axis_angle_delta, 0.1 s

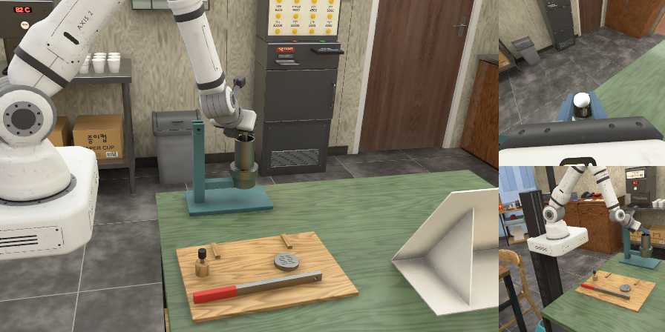R 557 267 1021, 46 67 -58, 83 -56 0, 29. Base. Camera 279 -923 1465, 22 88 -41, 97 -23 3

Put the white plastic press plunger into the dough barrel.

position: 0.0 0.0 0.0; gripper: 0.0
base: 0.0 0.0 0.0
